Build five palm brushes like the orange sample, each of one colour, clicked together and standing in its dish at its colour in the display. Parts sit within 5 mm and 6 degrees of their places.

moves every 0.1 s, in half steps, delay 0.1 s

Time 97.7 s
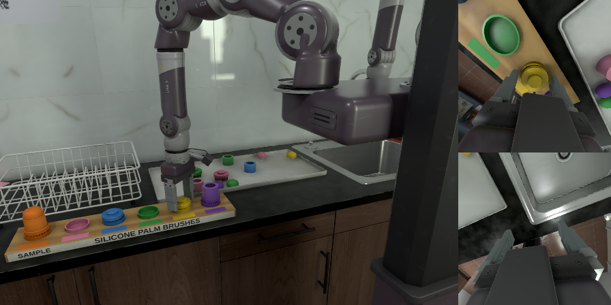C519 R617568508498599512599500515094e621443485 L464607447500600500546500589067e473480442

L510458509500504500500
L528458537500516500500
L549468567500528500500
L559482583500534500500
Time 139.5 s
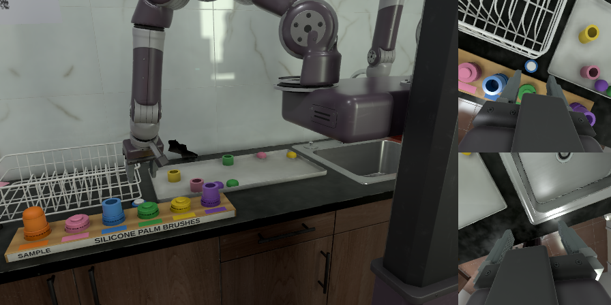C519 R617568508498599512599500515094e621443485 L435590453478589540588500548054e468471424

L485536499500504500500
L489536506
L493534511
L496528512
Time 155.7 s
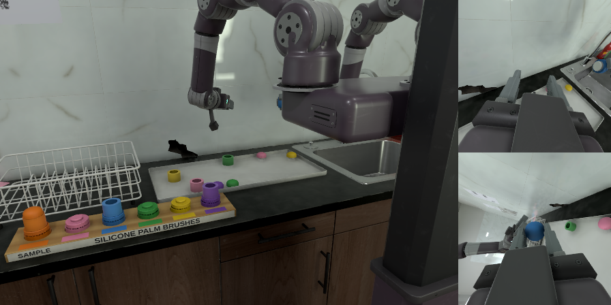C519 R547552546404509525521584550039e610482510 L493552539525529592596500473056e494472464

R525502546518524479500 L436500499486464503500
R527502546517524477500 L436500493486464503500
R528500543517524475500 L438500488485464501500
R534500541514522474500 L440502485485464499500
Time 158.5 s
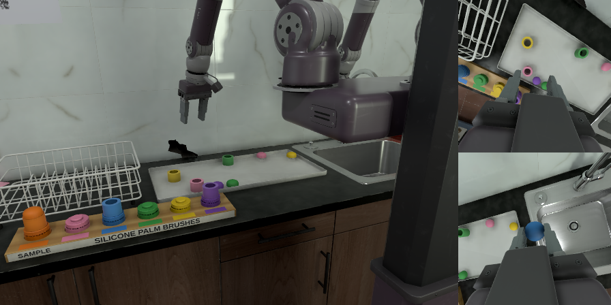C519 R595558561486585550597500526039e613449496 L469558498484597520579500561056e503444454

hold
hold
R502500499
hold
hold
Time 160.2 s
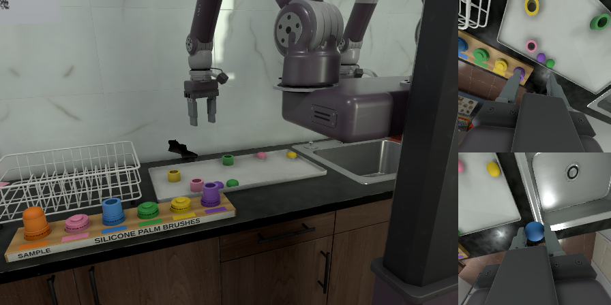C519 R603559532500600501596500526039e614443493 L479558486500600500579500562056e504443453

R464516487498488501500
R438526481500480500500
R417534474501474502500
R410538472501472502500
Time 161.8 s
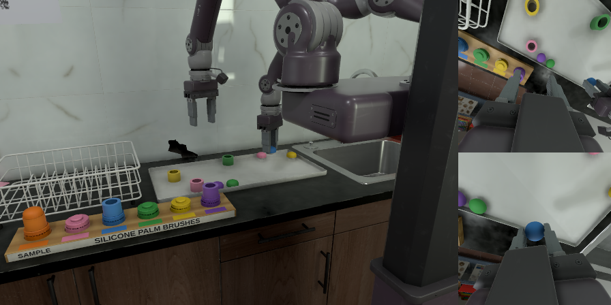C519 R532591511501600500559499581039e569477486 L478558486500600500579500562056e504443453

R420532477501486502500
R438526481501490502500
R457516487501492504500
R476508493
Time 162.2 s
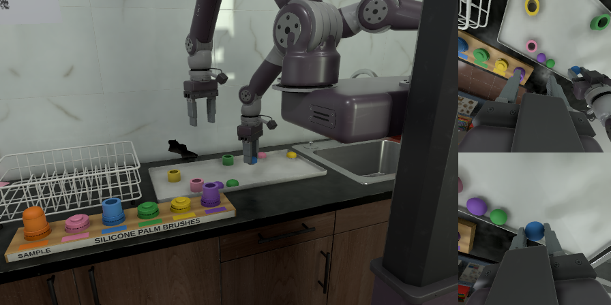C519 R516598506501600500551499586039e561491481 L478558486500600500579500562056e504443453

R490504497
R498516501
R502532499
R504544499
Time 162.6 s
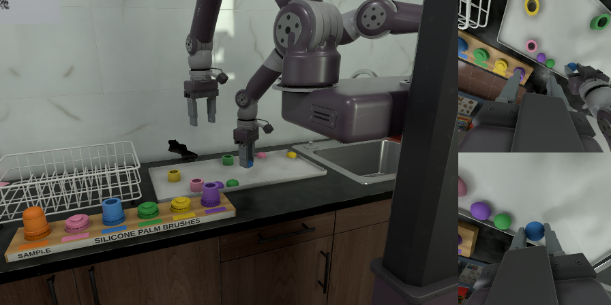C519 R514601505500600500550500587039e560496480 L479558486500600500579500562056e504443453

R502546499
R502534499
R504520499
R502508499
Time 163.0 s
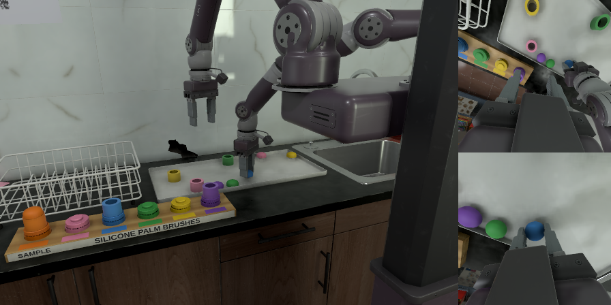C519 R514610505500600500550500587039e560506480 L478558486500600500579500562056e504443453

R502504499500498500500
hold
R504500499500500500517
hold
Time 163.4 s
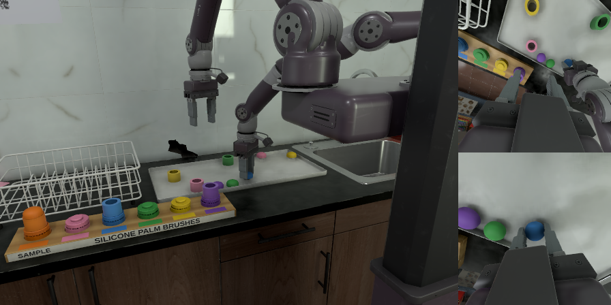C519 R514612505500600500549500587039e560508480 L479558486500600500579500562056e504443453

R504498499
hold
R504494499
R504484499
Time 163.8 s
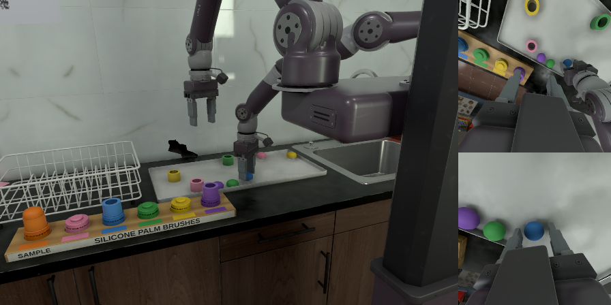C519 R514612505500600500549500587056e560509480 L479558486500600500579500562056e504443453

R502470499
R501456497
R503448497
R504456499
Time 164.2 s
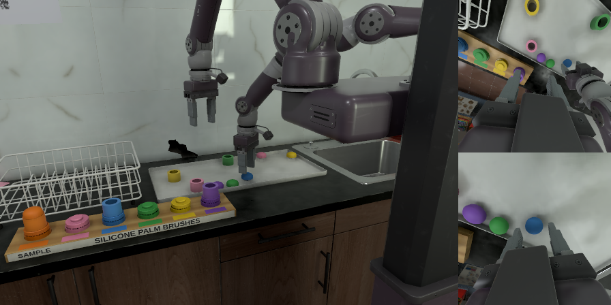C519 R514605505500600500549500587056e560502480 L479558486500600500579500562056e504443453

R504468499
R504482499
R502492499
R502496499
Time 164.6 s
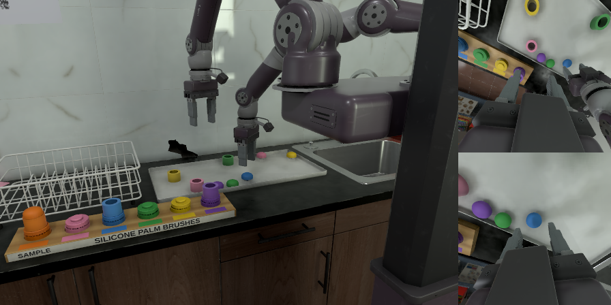C519 R514599505500600500549500587056e560495480 L479558486500600500579500562056e504443453

hold
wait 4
R504498499 L506496498
hold
L504498499
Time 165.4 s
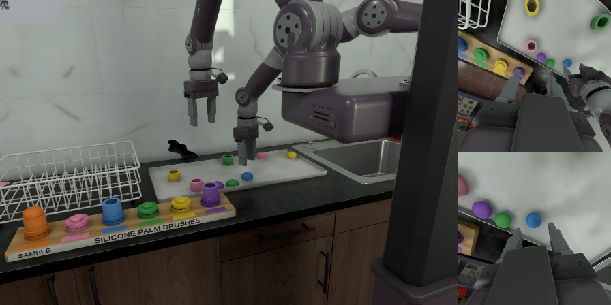C519 R514599505500600500549500587056e560495480 L479558486500600500579500562056e504442453

hold
hold
R522492501501502502500 L515512507500504500500
R546486499501506502500 L531528515500510500500
R571478498501508502500 L547546526500516500500
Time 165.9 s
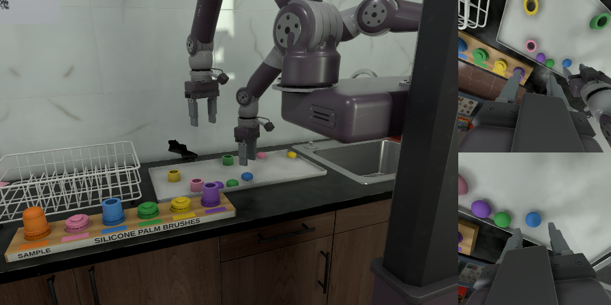C519 R515598505500600500550500587056e560492480 L480559486500600500579500561056e504443454

R591470500501512502500 L561560534500520500500
R602466500501514502500 L568568536500522500500
R602468500501514502500 L568568536502522499500
R601468498503516501500 L566570536502522499500
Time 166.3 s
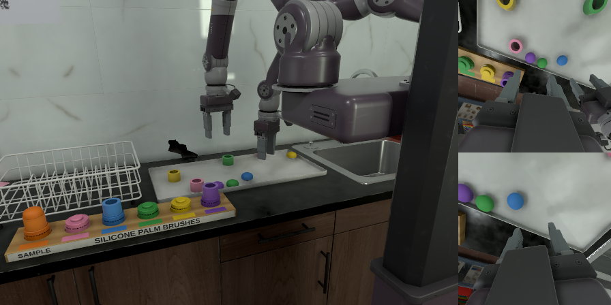C519 R533592506497600501557500582056e568477483 L492572493500600499587501549056e508452464

R601468498503518501500 L566570536502524499500
R601470498501520502500 L566568536502522499500
R604470499501522502500 L566568536502522499500
R602468500503522501500 L560566532502520499500
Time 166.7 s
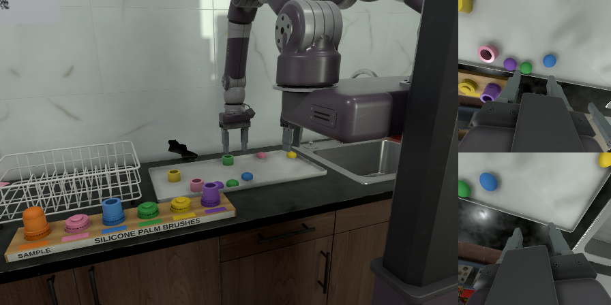C519 R555586506495600503567501574056e579464486 L506588502500600499594500533056e515466475

R602468500502524499500 L547558526503514501500
R602470500502526499500 L529542515503508501500
R602470500503528501500 L510526505
R599468499503532501500 L502514499
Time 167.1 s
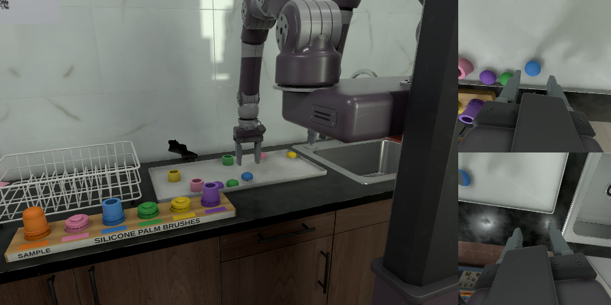C519 R580578507494600507581500558056e596452487 L516601507500600499597501522056e522479481

R600468501503532501500 L501506497
R600470501503532501500 L501502497
R594474501503532501500
R575482501500526500500
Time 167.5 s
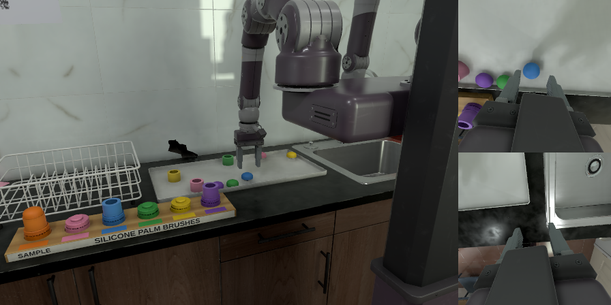C519 R598572507495599510592500540056e608446486 L516603507500600500597500522056e522480481

R553486500500518500500
R532492499500512500500
R515496501
R508498499500502500500
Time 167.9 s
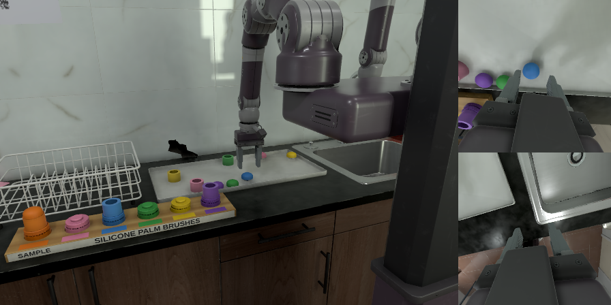C519 R609569507497599512597500525056e616443486 L516603507500600500597500522056e522480481

hold
hold
hold
hold
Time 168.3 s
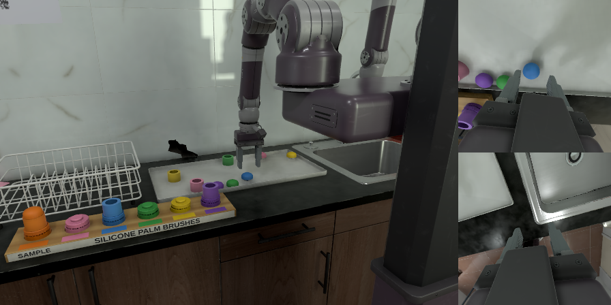C519 R610569508497599512597500524056e616443486 L516603507500600500597500522056e522480481

hold
R499498498 L497498499
R497498499
hold
hold
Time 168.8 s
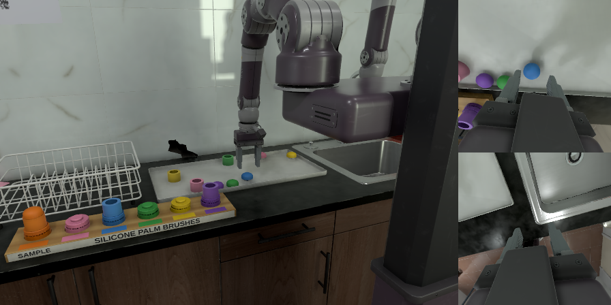C519 R610569508497599512597500524056e616443486 L516603507500600500597500522056e522480481

hold
L495512491500498500500
L490528489500496500500
L491534493
L496532495
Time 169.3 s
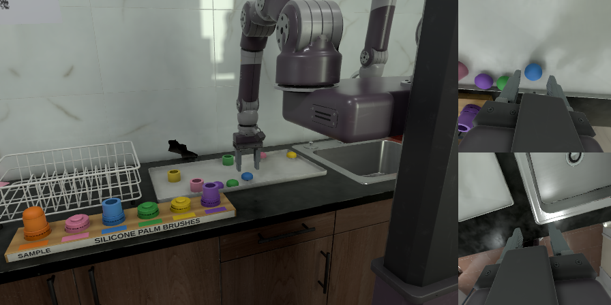C519 R610569508497599512597500524056e616443486 L515606506500600500597500524056e520483481

L501522497
L501510497
hold
hold
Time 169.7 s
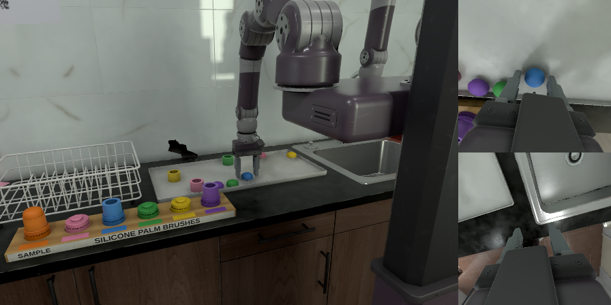C519 R610569508497599512597500524056e616443486 L514611506500600500597500524056e520488482

L499498498500500500471
hold
hold
hold
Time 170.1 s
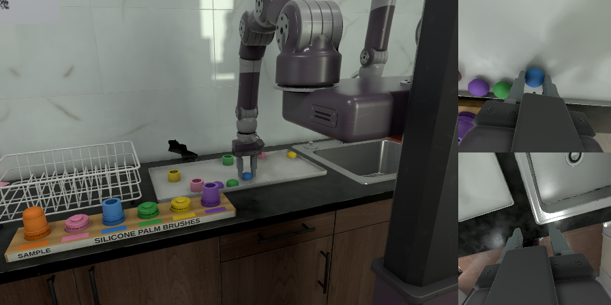C519 R610569508497599512597500524056e616443486 L514611506500600500597500524037e520488482

L501494497
L501476497
L498456494502498499500
L481440477500492500500
L461434456499486498500
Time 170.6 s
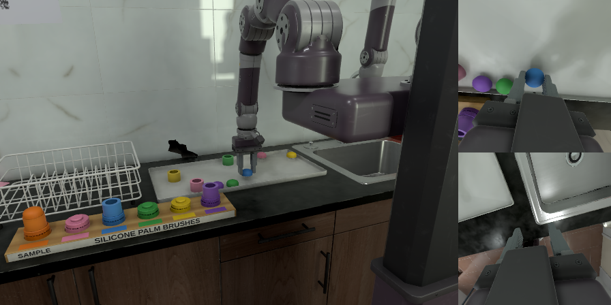C519 R610569508497599512597500524056e616443486 L514606506500600501597500525037e520483481

L443452440499478498500
R499498496 L429474425498472501500
L423484421498470501500
L423486421498468501500
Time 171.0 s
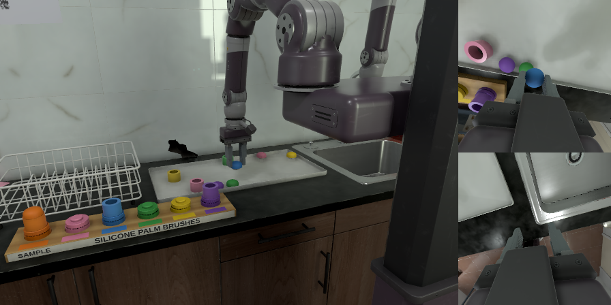C519 R610569508497599512597500525056e616443486 L502596494500600501592499539037e510472474

L422486424498466501500
L420486424498464501500
L417486427499464503500
L417486427498464501500
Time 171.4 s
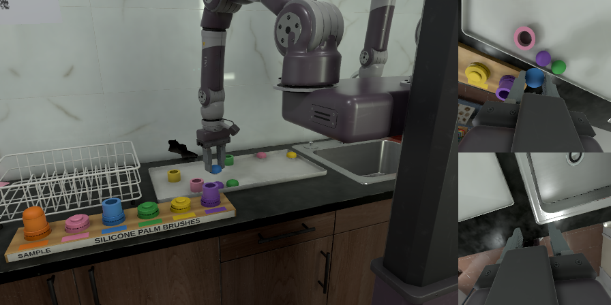C519 R610569508497599512597500524056e616443486 L483593476501600500577499564037e492467460

L417486432498464501500
L413486435499466503500
L412486436499468503500
L410484436500468500500
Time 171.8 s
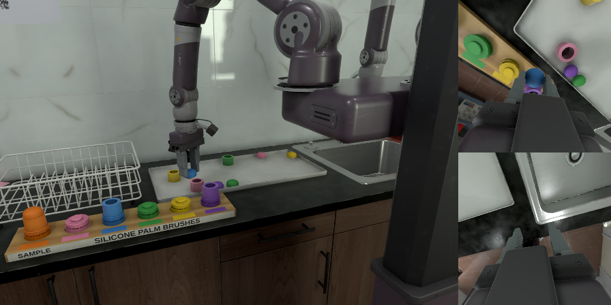C519 R610569507497599512597500524056e616443486 L464590461500600500558499582037e481466446

L409484441500472500500
L408484443498474501500
L407484446499476503500
L407486448499476503500
